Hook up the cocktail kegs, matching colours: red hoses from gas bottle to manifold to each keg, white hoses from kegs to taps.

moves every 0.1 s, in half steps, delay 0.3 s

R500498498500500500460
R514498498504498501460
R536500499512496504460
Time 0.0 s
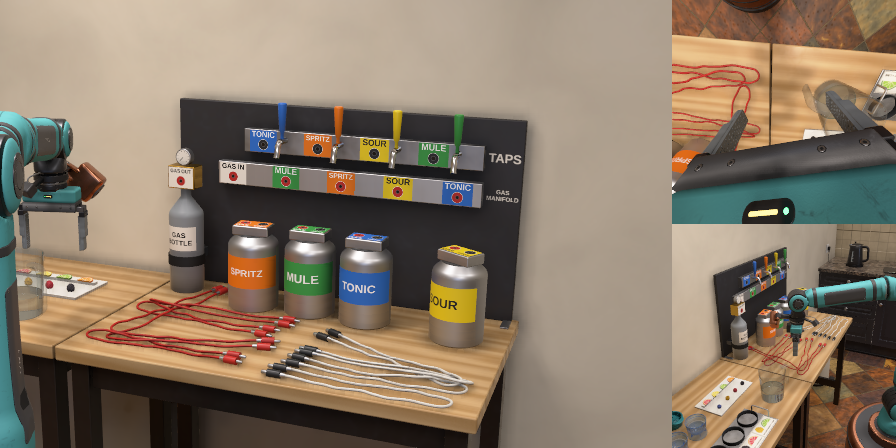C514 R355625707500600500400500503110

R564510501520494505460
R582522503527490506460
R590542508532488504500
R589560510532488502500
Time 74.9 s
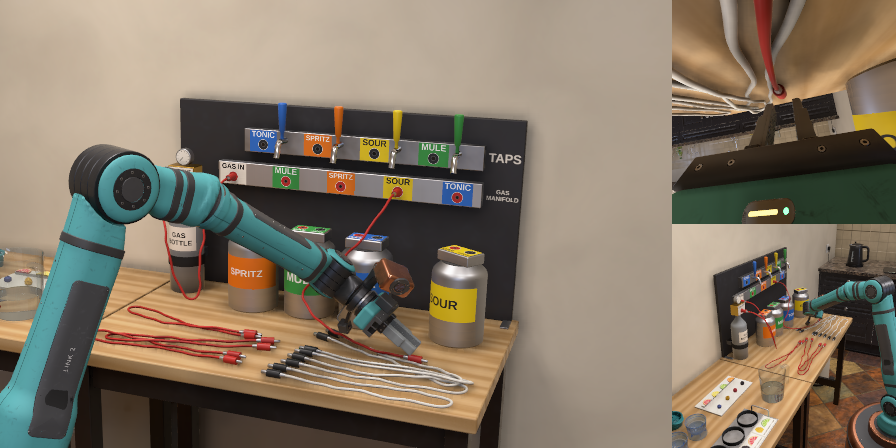C514 R546665677576557469537500593025

R506496515
R506496517
R504498515
R503500510
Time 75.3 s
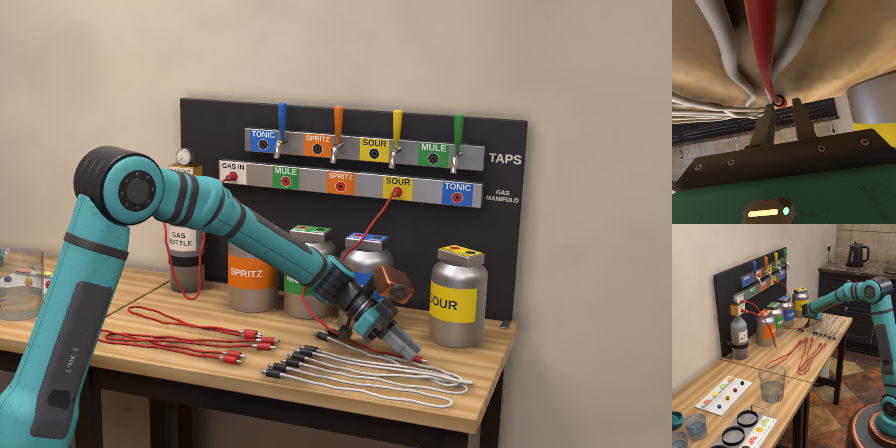C514 R547668678576557469538500593025

R499502504
R498504500
R498504498
hold
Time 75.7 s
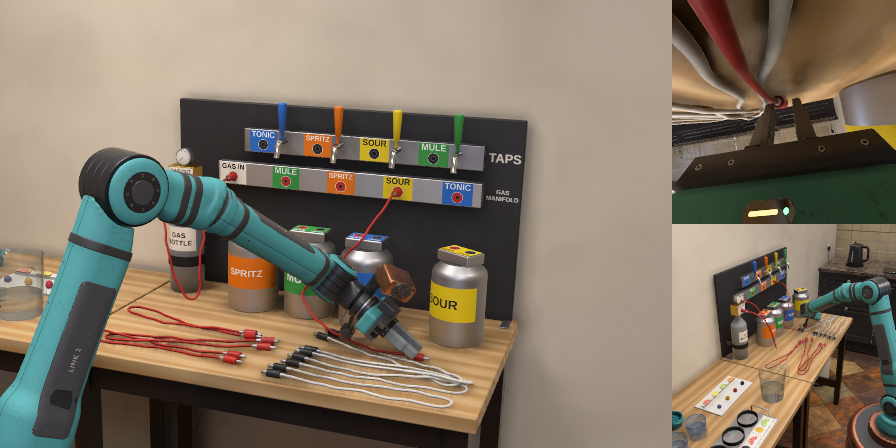C514 R548668681576557469538500593025

hold
R500502500500500500476
hold
hold
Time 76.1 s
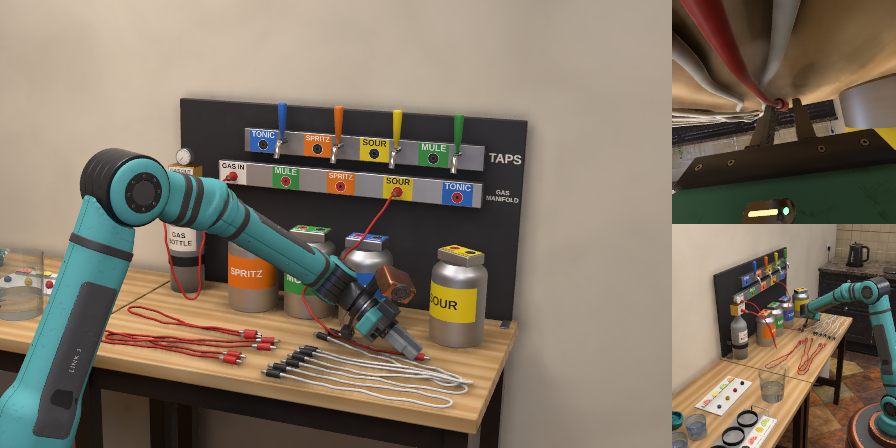C514 R548669681576557469538500593025

hold
hold
hold
R500474500502500500500
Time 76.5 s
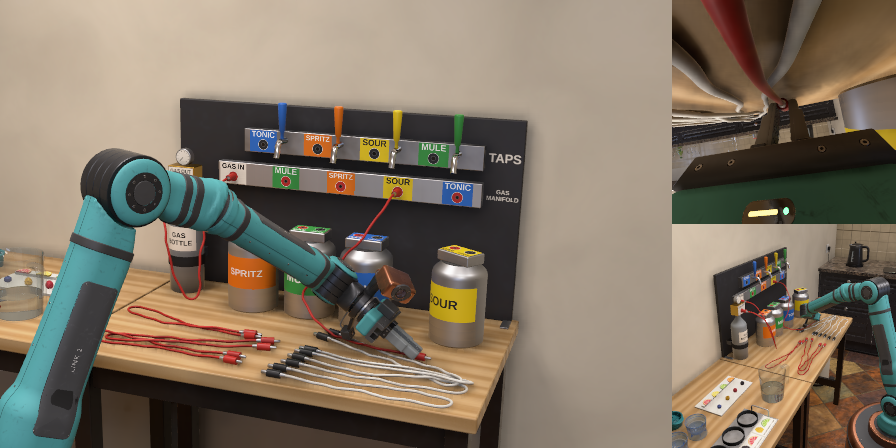C514 R548669681576556469538500593015

R500448500504502501500
R502418502511506506500
R503408506519514511500
R508406513526520514500
R510414516530522516500
R510422518532522519500
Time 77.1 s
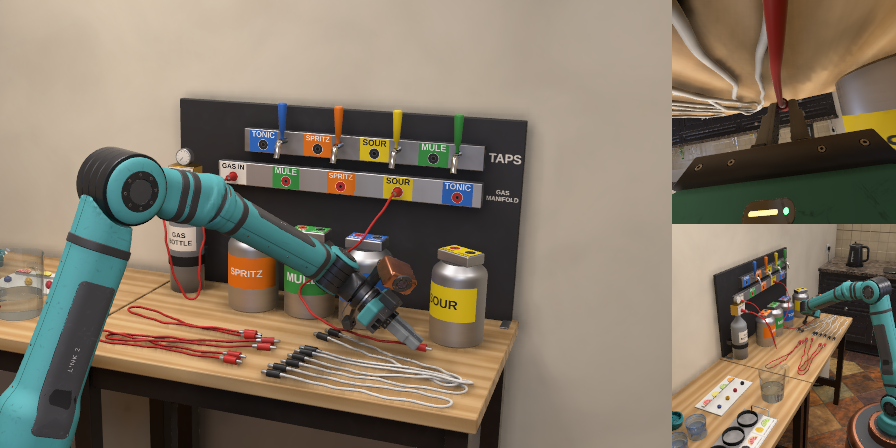C514 R548662681575558469539499592015

R510426518534522519500
R511430522534522519500
R511434524534522519500
R511438524534522519500
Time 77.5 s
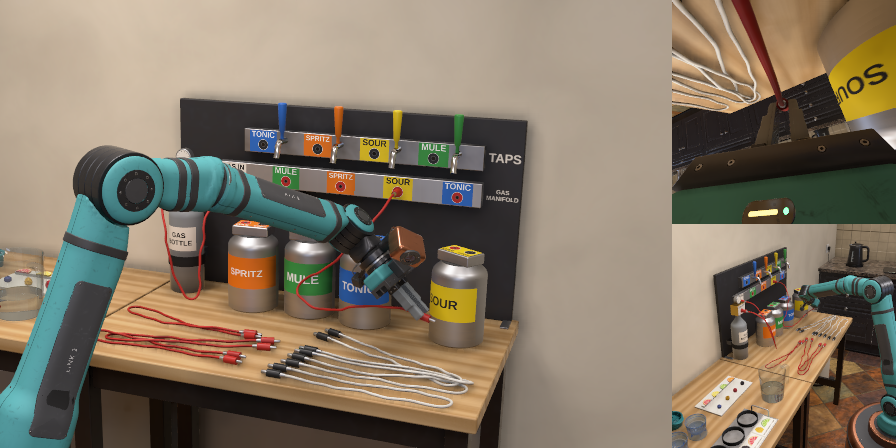C514 R550647684565570471551487585015

R511438524533522521500
R513440526533522521500
R512442528533522521500
R512444528533520521500
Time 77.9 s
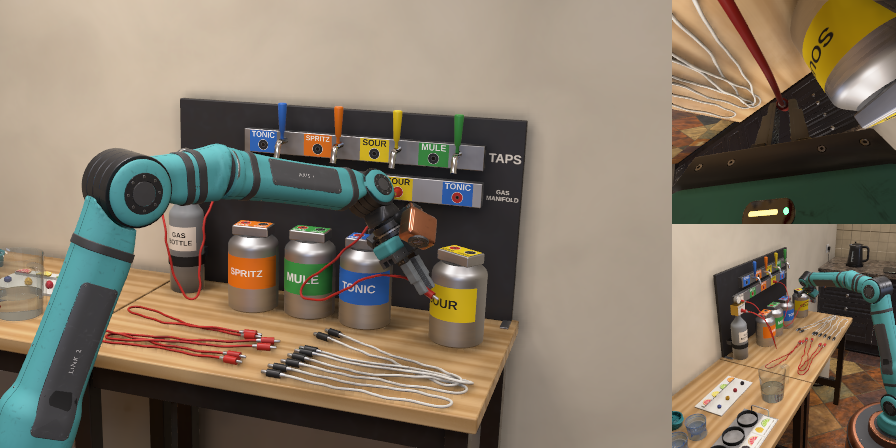C514 R552635688552583479565477573015

R512444528533520521500
R514446530533520521500
R516446529533520521500
R516448530533520521500
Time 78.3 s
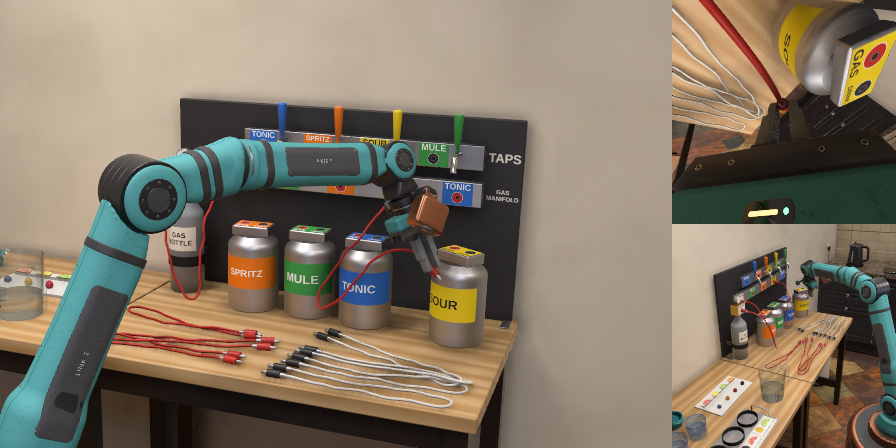C514 R555625694539592492577473558015

R516448530535518521500
R516452530535518521500
R516454530535518523500
R518456533533518523500
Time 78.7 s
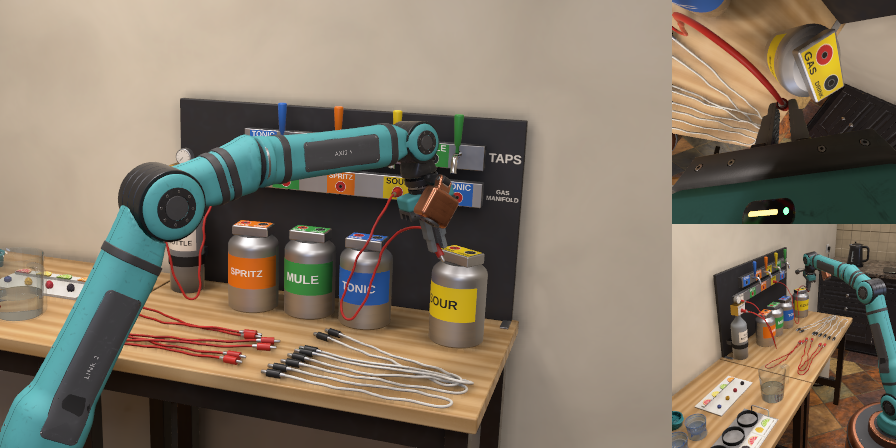C514 R558616699526596507587473542015

R519460535533518523500
R519464535533518523500
R519468535535518523500
R520476531535518525500
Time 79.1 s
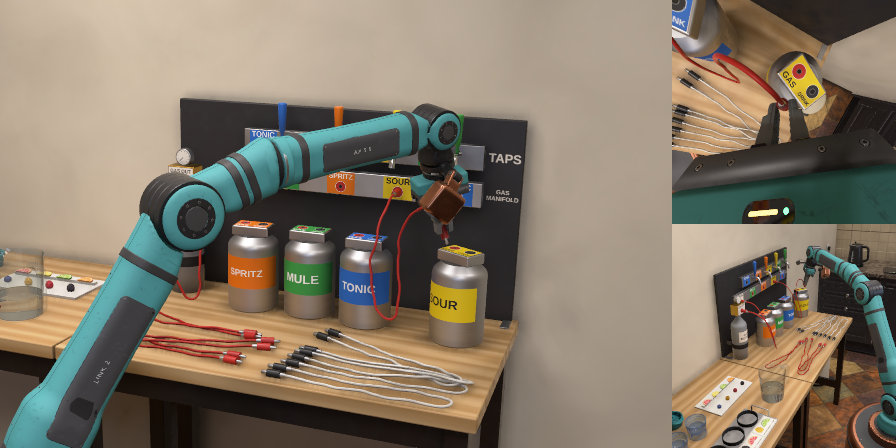C514 R561608705515596525594478526015

R520486531533518525500
R518508529529516522500
R517528525524512519500
R508544513514506512500
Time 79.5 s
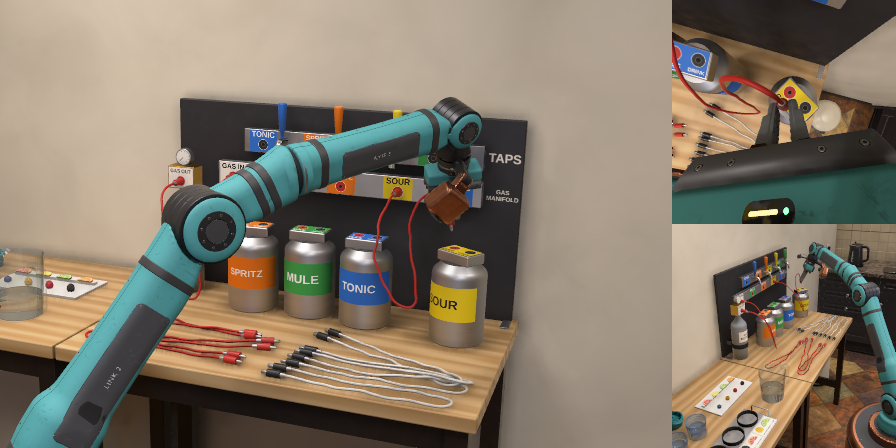C514 R565603712506590544599488511015

R503550505
R498536500502500500500
hold
hold
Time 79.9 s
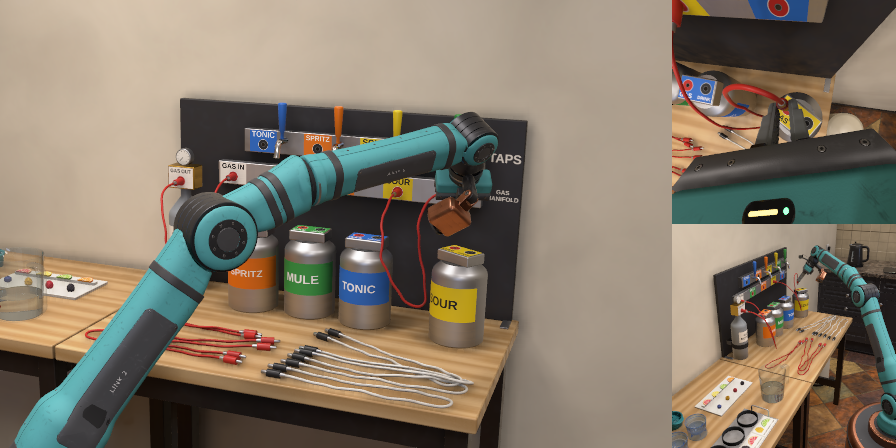C514 R569607717499583556600500502015

hold
hold
hold
R496496497
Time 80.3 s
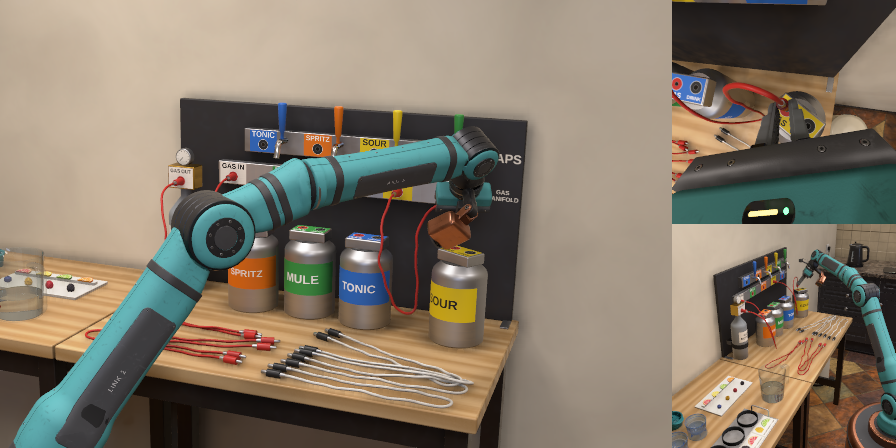C514 R569612717499582557600500502015

hold
hold
hold
hold
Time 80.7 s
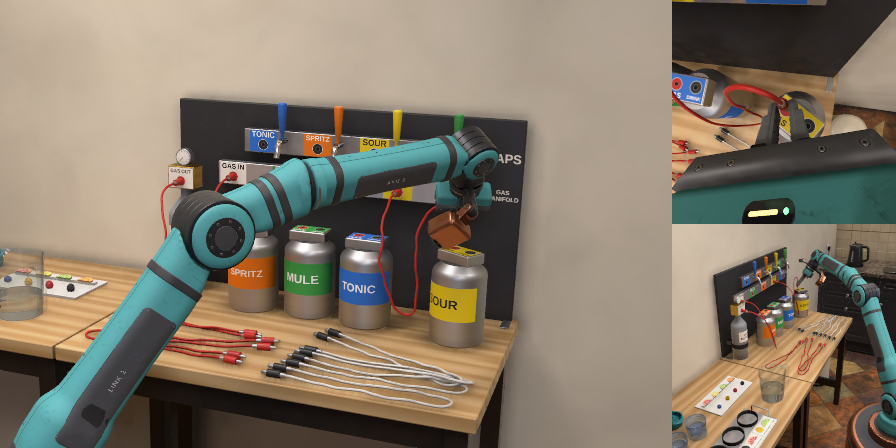C514 R569612717499582557600500502015

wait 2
R499498496500500498500
R499500492499500496500
R499502492
R497504495
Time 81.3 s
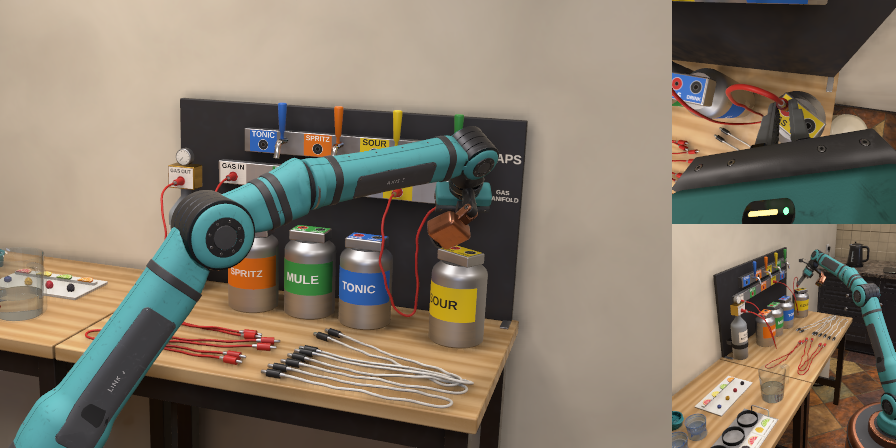C514 R569612717499582557600500502015

R496510497
R498512498
R498512498
R498508498
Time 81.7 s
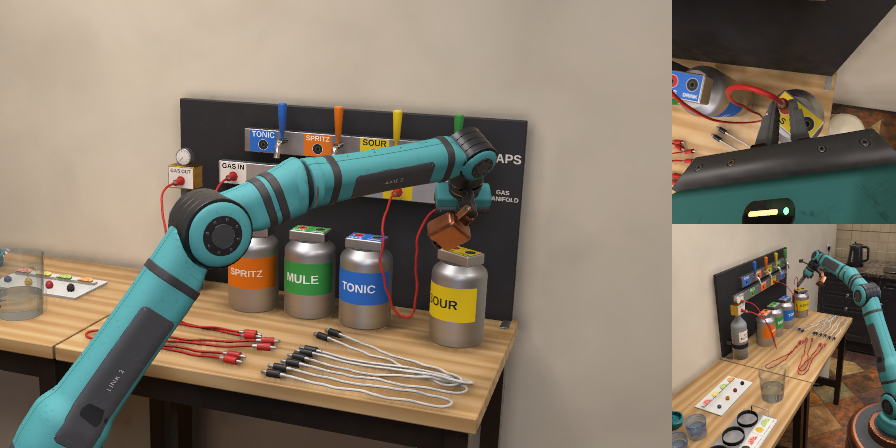C514 R569613716500582557600498502015

R498506498
hold
hold
R498508500498500502500
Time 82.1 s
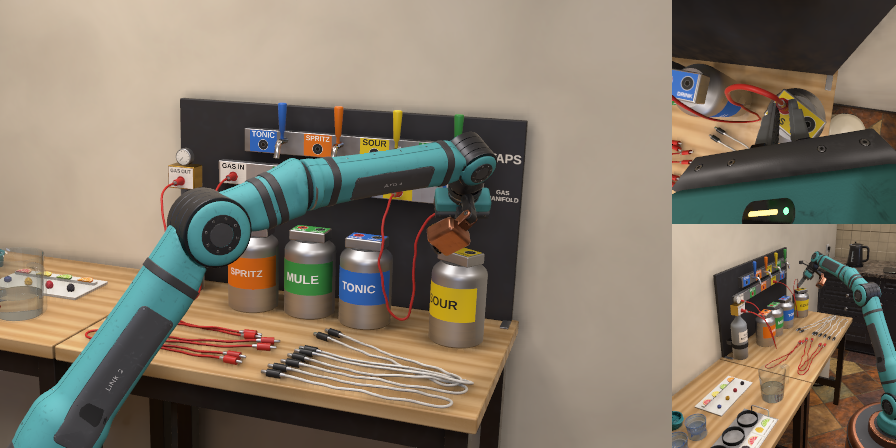C514 R569615716501582557600498502015

R498514500496500501500
R500528502492500503500
R499542504490500503500
R499542504490500503500
R501544504
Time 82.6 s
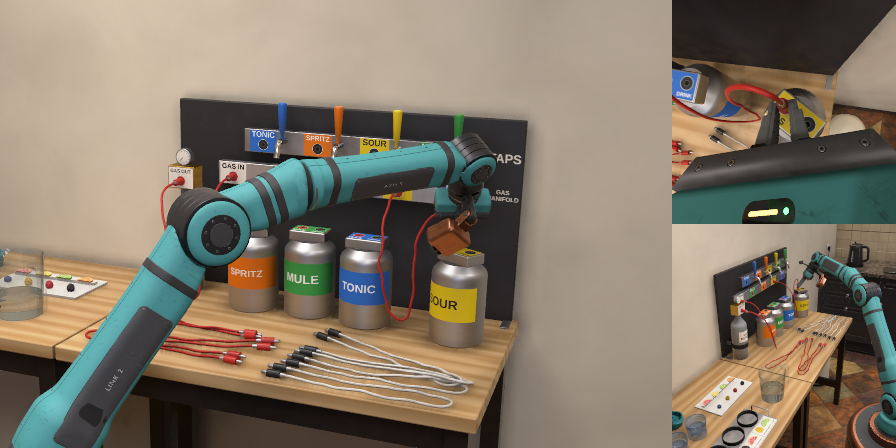C514 R569615716501582557600498502015

R502536502495500503500
R502536502500500502500
R502536502496500501500
R502532502492500501500
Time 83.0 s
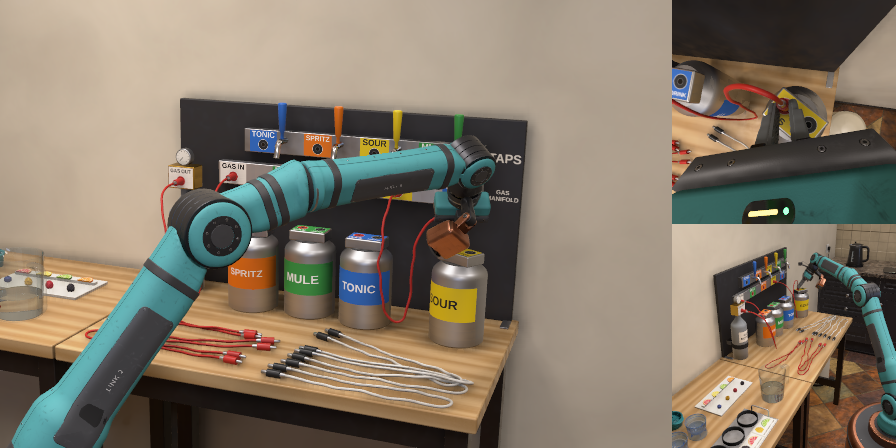C514 R569618716500584555600498502015

R500520502492500501500
R498508500498500500500
R498498500502500500500
R496492497502500498500
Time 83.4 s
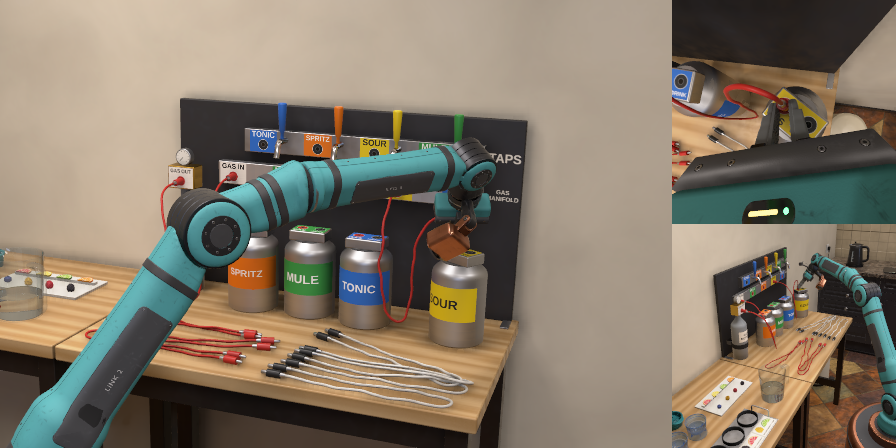C514 R569618716500583556600499502015

R496490497
hold
hold
hold
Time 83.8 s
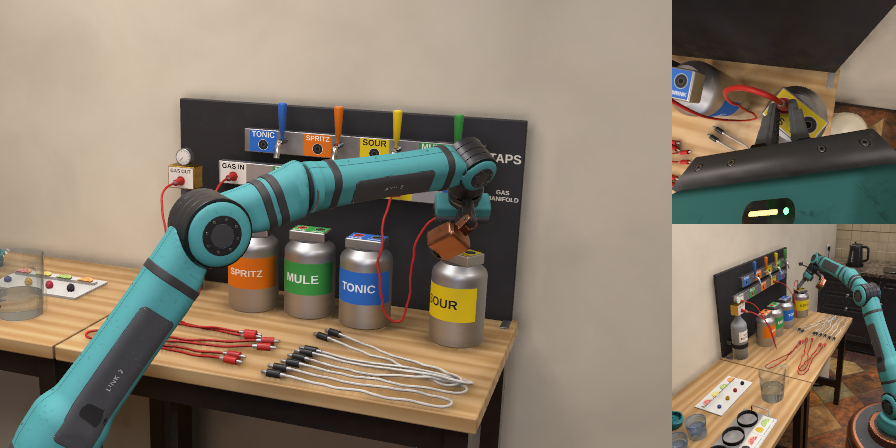C514 R569618716500583556600499502015

hold
R496494497500500500500
hold
hold
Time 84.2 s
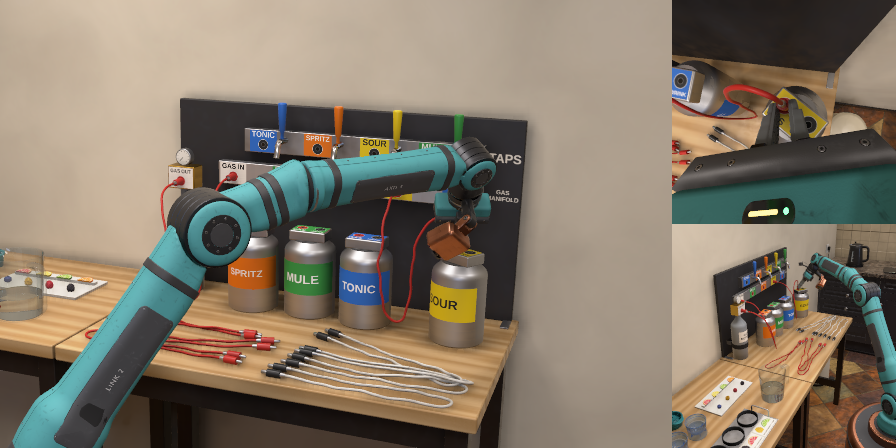C514 R569618716500583556600499502015

hold
R496496497500500500510
hold
hold
R500498498
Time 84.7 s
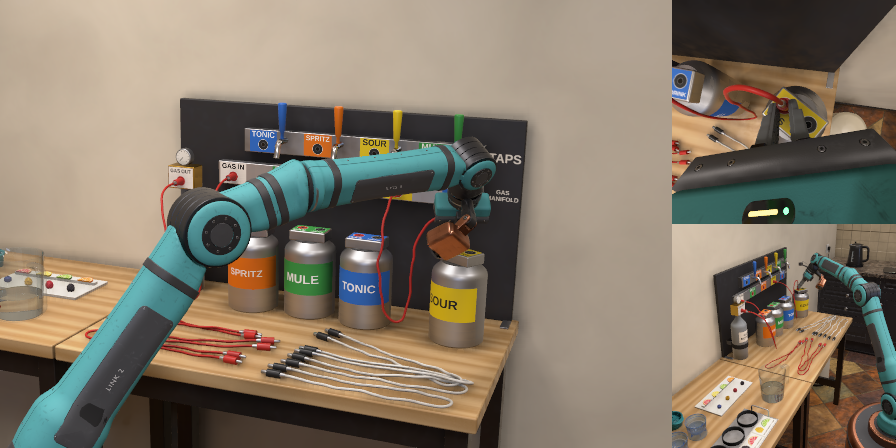C514 R569618716500583555600499502015

R501490494502500500500
R499468482
R497444465502500498500
R491426450500498498500
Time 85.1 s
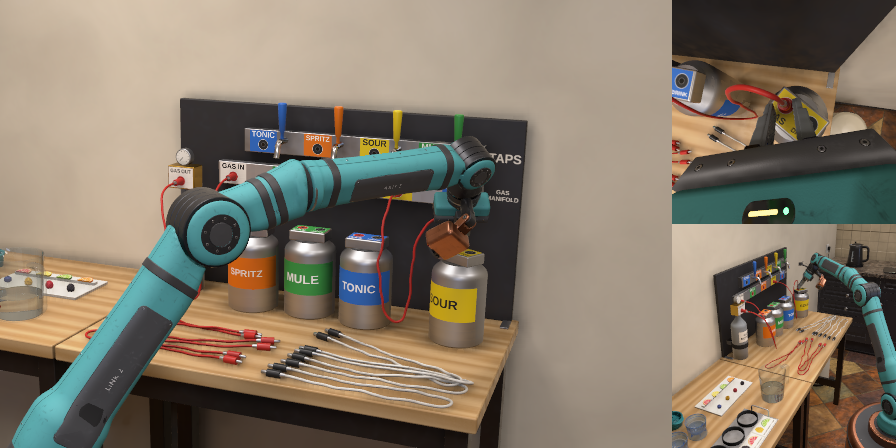C514 R568618716500583555600499502025

R477428446493496493500
R454444453484490488500
R430466464474484482500
R418486477469480479500
